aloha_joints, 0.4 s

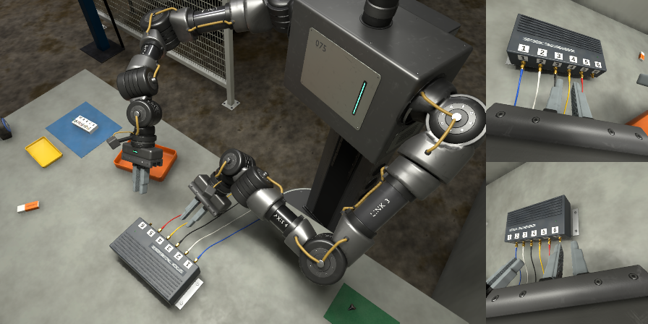R joints 69 45 -78 102 -46 -18 -69, 620 -183 980, 48 47 -74, 43 -86 -26, 15. L joints 50 6 -80 101 -17 -94 -71, 554 -39 948, 79 -2 -61, 11 -98 18, 16. Torso joints 806. Base. Camera 668 384 1786, -34 -48 -81, -82 58 0
[0.874, 0.109, -1.389, 1.766, -0.299, -1.638, -1.243, 0.15, 1.205, 0.785, -1.353, 1.774, -0.807, -0.320, -1.207, 0.14, 0.806, 0.000, 0.000, 0.000]

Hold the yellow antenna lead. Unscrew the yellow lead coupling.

[0.915, 0.096, -1.460, 1.728, -0.280, -1.633, -1.175, 0.15, 1.214, 0.745, -1.355, 1.741, -0.840, -0.294, -1.169, 0.14, 0.806, 0.000, 0.000, 0.000]
